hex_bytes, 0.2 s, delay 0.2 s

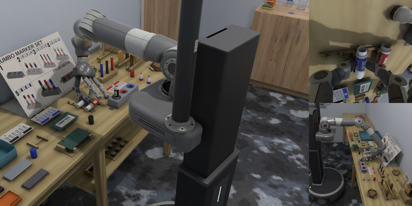R -321 884 1376, 5 89 -45, 85 -28 -45, 19, tips 0 -22 176, 30 122 159, 0 21 178, -30 122 159. Camera 1717, 2 55 84, 100 -4 0

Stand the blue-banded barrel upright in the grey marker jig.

79786D6C47EB8817A8F988008008008007C08318008008008007C0831
